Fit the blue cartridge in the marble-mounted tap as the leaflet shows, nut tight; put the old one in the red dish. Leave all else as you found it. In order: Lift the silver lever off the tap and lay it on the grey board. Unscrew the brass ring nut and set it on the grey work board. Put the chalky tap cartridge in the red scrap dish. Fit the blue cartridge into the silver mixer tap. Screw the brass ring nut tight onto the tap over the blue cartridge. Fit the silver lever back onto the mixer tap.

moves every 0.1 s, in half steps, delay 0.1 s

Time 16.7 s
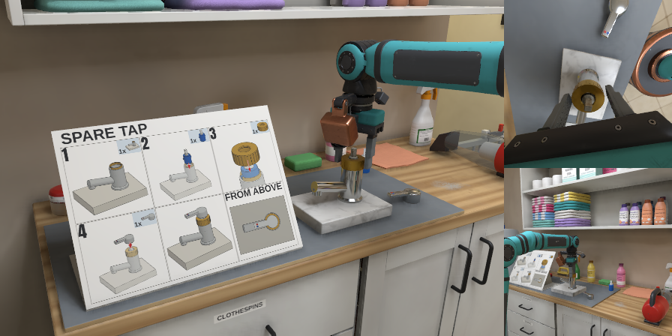C520 R559590499500600500571500429063

R501498498500634500500
R502498497499638502500
R503498499499640502500
R502498498500642502500
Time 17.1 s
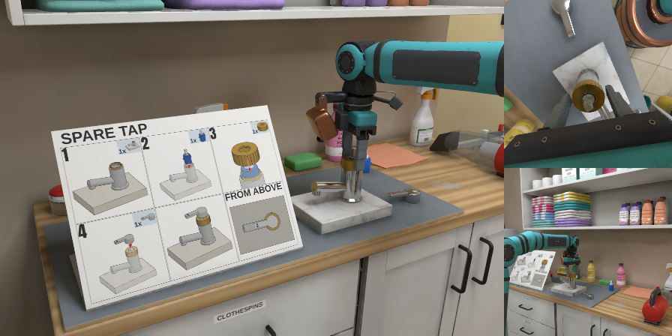C520 R559590499500600500500500400063

R502498498502640500500
R501498497502640499500
R501498497500640500500
R501498499500640500500
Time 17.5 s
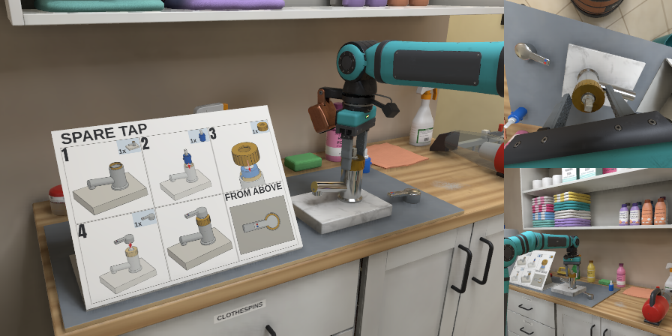C520 R559590499500600500426500433063

R501498498500640500500
R503498499500640500500
R502498498500640500500
R502498498500640500500
